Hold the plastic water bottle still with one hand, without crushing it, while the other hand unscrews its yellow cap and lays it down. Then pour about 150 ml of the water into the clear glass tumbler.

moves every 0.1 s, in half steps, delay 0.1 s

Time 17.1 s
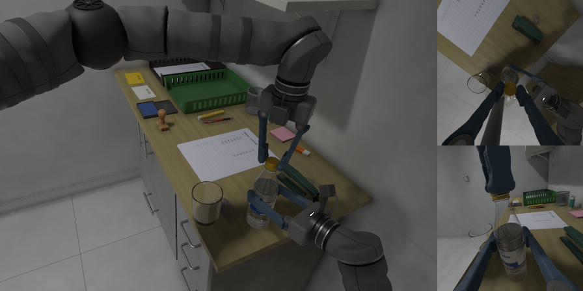C538 R536625372438517577578501563053e557609241 L538600368500600500587500451028e455533359

L502500501500424500500
L501500503500408500500e501516503
L501498503502400501504
L498500503502420501500
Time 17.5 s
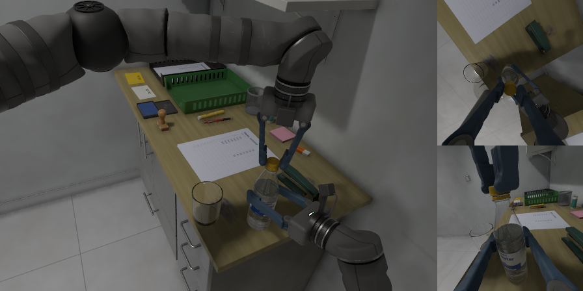C538 R535625372437517576577501563052e557609241 L539600368500600499600500491028e455535359

hold
L499500502
hold
L499500502
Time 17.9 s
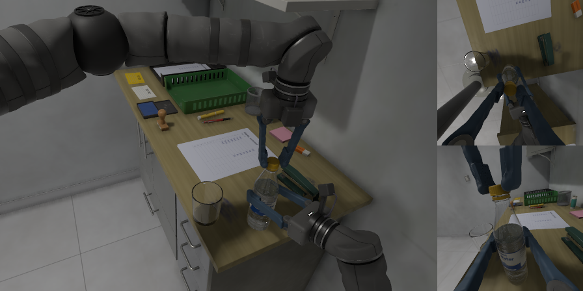C538 R535625372438517577578501563052e557609241 L539600368500600499599500512029e455536359

hold
hold
hold
L499500502502478501500
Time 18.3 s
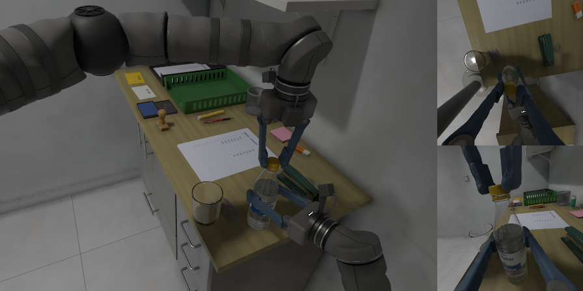C538 R535625372438517577578501562052e557609241 L539600368500600500599500513029e455536359

L499500502500450500500
L499500502500414500500
L499500502500384500500
L499500502500364500500e502520501
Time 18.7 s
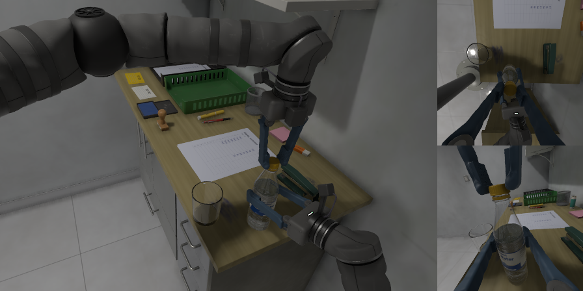C538 R535625372439517577578501562052e557609241 L539600368500600500583500556029e455537359

L499500502500356500500e502524501
L499498502500352500500e503524499
L500498500500350500500e503522499
L500498500500350500500e503522499
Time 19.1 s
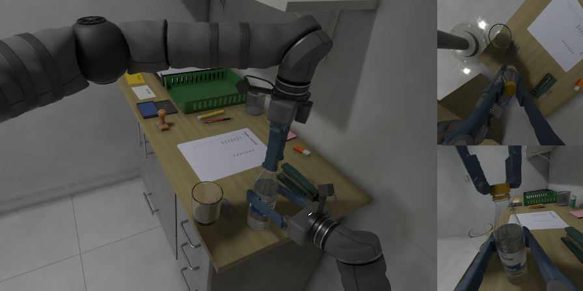C538 R535625372439517577578500562052e557609241 L539600368500600500528500596029e456540359

R504500498500500500500 L498498499500350500500e503522499
L498498499500350500500e503524499
L498498499500348500500
L500498500500348500500
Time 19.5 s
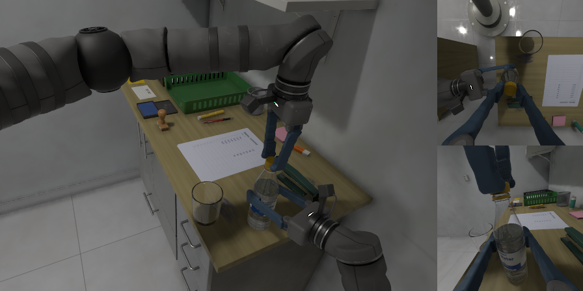C538 R535625372439517577578499562052e557609240 L539600368500600500450500586029e456544359

L500498500500348500500e504512498
L500498500500350500500e501504498
L500498500502350501500
L500498500502350501500e500496500
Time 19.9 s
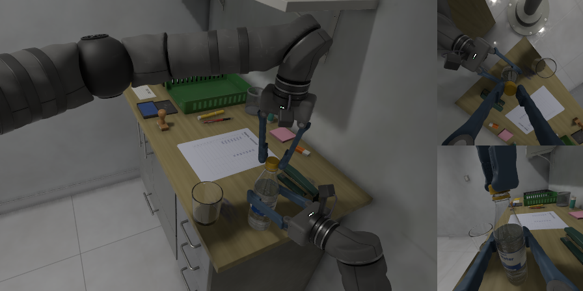C538 R535625372439517577578499562052e557610240 L539599368500600499403500522029e456546359

L500498500502350501500
L500498500500350500500e499496502
L500498500500348500500e499498502
L500498500500348500500e499496502
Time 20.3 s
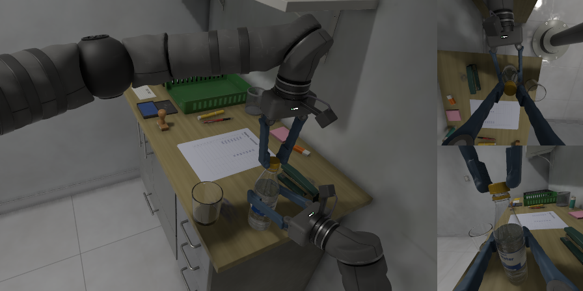C538 R536625372439517577578500562052e557610240 L539599368500600499417499445029e457546358

L500498500502352501500e499502502
L500498500503368499500e499498502
L500498500503390499500e499498502
L500494500503426499500
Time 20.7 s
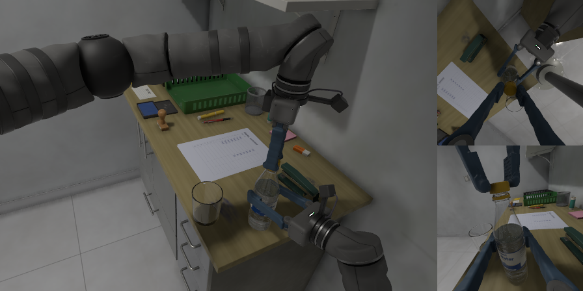C538 R536625372439517577578500562052e557609240 L539599368500600500476500403029e457546358

L500490500
L500484500
L500480500
L500484500
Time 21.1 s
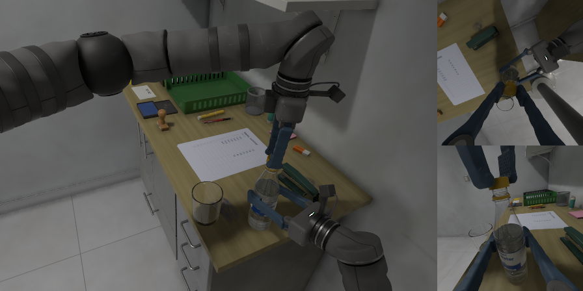C538 R536625372439517577578500562052e557609240 L539597368500600500493500400029e456544359

hold
hold
hold
L495494504
L489488509
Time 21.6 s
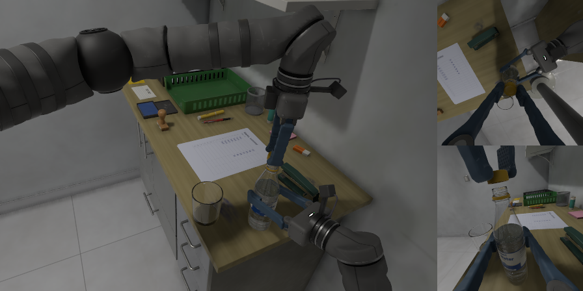C538 R536625372439517577578500562052e557610240 L538596368500600500493500400029e456543359

L474486521
L457490532
L440506547
L426526557
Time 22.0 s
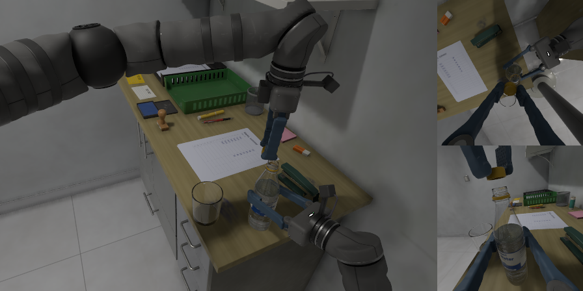C538 R536625372439517577578500562052e557610240 L533594373500600501493501400029e451543362

L417552563
L414574565
L414590565
L415596566
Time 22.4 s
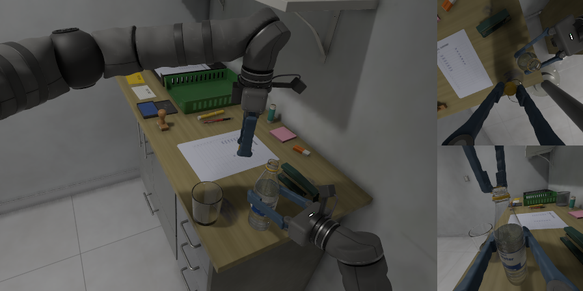C538 R536625372439517577578500562052e557609240 L520604382500600500493500400029e438549369

L415600566
L416602565
L416602565
L416602565
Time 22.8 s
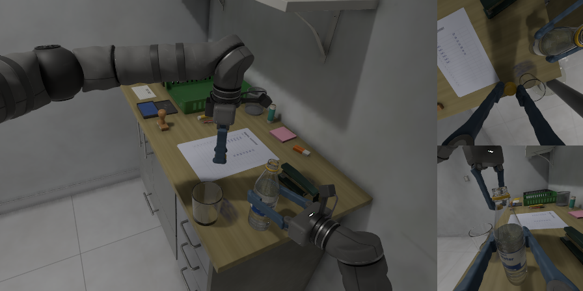C538 R536625372439517577578500562052e557609240 L507620393500600500493500400029e426558372

L416602565
L417602563500498500500
L422598559
L431590553
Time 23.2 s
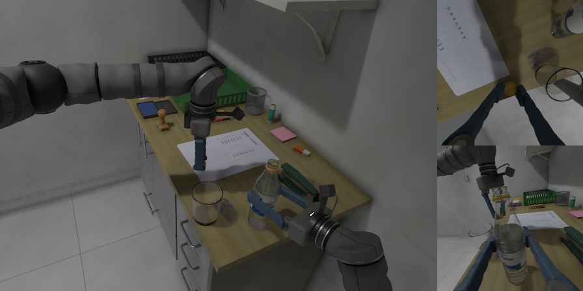C538 R536625372439517577578500562052e557609240 L494636403500600500493500400029e417566372

L445580543
L460568531
L475554519
L487540508
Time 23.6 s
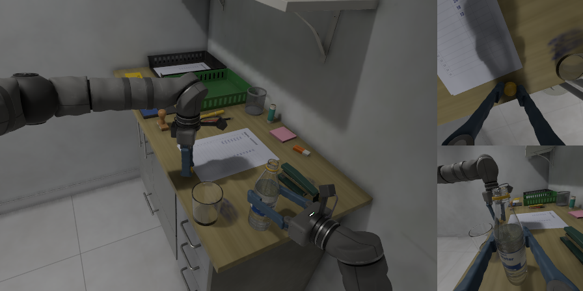C538 R536625372439517577578500562052e557609240 L487647408500600500494500400029e413572371

L495528504
L499518502
hold
hold
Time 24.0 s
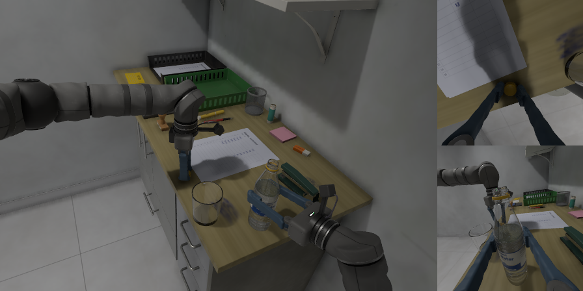C538 R536625372439517577578500562052e557609240 L486651409500600500494500400029e413573370

hold
L500502500500500500521
hold
hold
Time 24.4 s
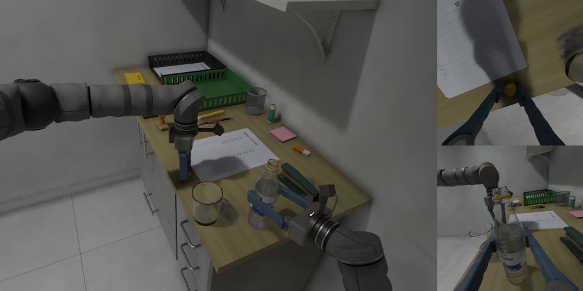C538 R536625372439517577578500562052e557609240 L486651409500600500494500400029e413573370

hold
hold
hold
hold
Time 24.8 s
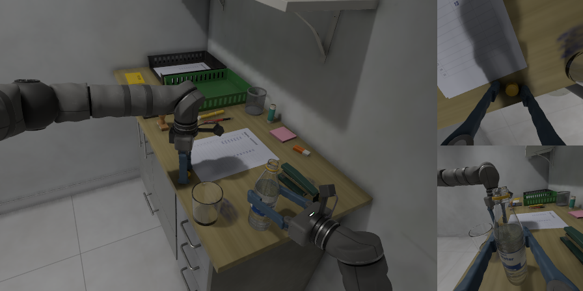C538 R536625372439517577578500562052e557609240 L486651409500600500494500400050e413573370

L500490500
L499478502500502500500
L491458506500504500500
L482442512500508500500
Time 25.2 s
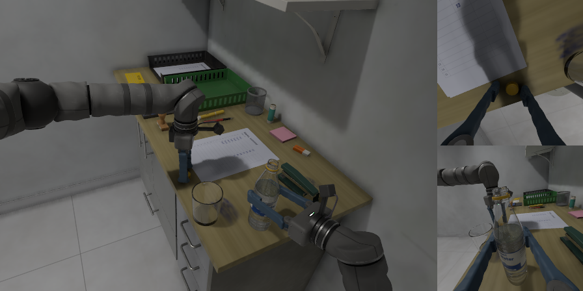C538 R536625372439517577578500562052e557609240 L486649409500600500493500400050e412572371

R499496502 L468424522500514500500
R499492502 L457414532500520500500
R499482502 L451416537500522500500
R500472500 L448426538500522500500
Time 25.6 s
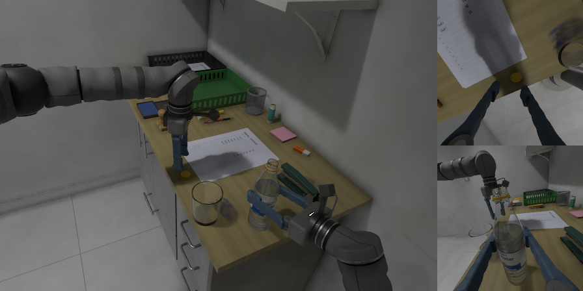C538 R536625372439517577578500562052e557609240 L480636413500600500484500401050e407565373

R500466500 L457444532499518502500
R500464500 L468462522499514502500
R500470500 L482480512
R501476498 L491490506
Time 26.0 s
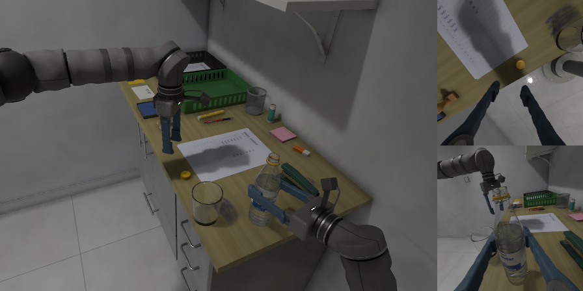C538 R536620372439517577578500562052e559608240 L475629417500600500476500403050e403560374

L496496502500502500500
hold
R500496500
hold
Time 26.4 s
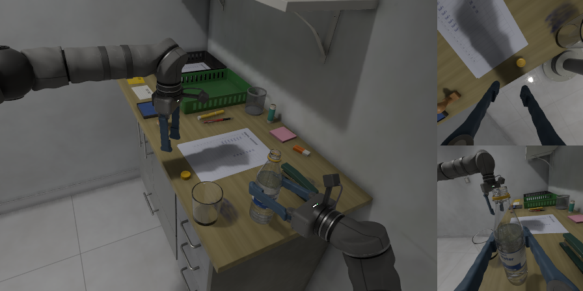C538 R536618372439517577578500562052e559607240 L474628418500600500475500403050e403560374

hold
R496492499499500502500
R491484499498500503500
R483470496495500504500
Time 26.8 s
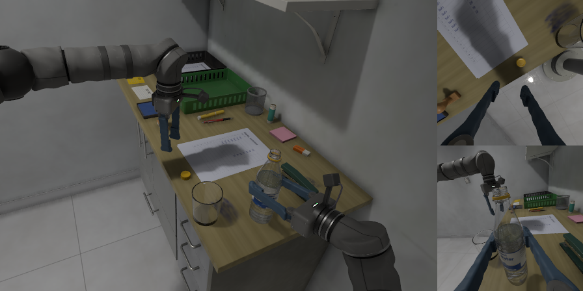C538 R535617372438517577578501562052e559607240 L474628418500600500475500403050e403560374

R476456493493500507500
R463440490489500512500
R452428485486500517500
R439420483484500521500e513490492
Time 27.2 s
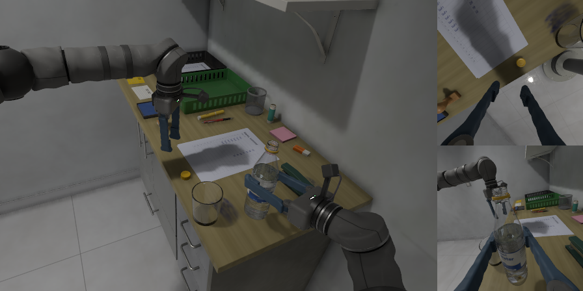C538 R529608370437518576578510562052e562606238 L474628418500600500475500403050e403560374

R428420481481500526500
R419430477478500529500
R411448475476500532500
R405474473475500534500
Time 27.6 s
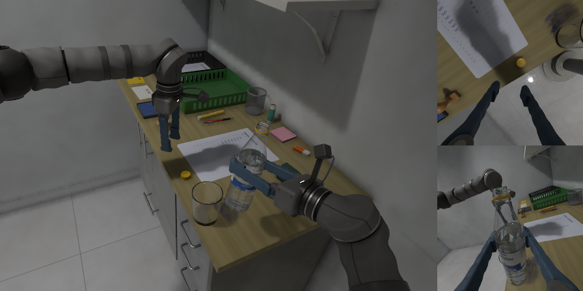C538 R518598368435517574576526560052e563605237 L474628418500600500475500403050e403560374

R398498473472500534500
R398522473471500536500
R398542473471498536500
R399560471474498536500
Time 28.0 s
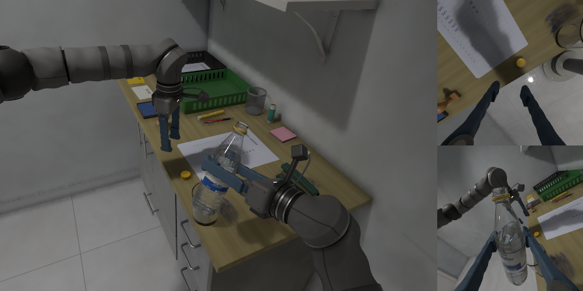C538 R503600363432516572569549554052e559609236 L474628418500600500475500403050e403560374

R402572474475498534500
R408582475476500532500
R415588477476500529500
R425588479476500529500
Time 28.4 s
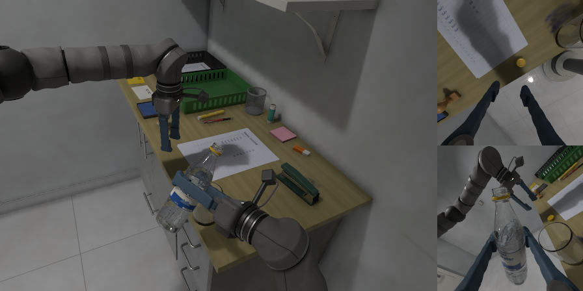C538 R488613360430513570558567546052e550617233 L474628418500600500475500403050e403560374

R436586481477500528500
R451578487477500528500
R463566490477500528500
R476552493477500528500
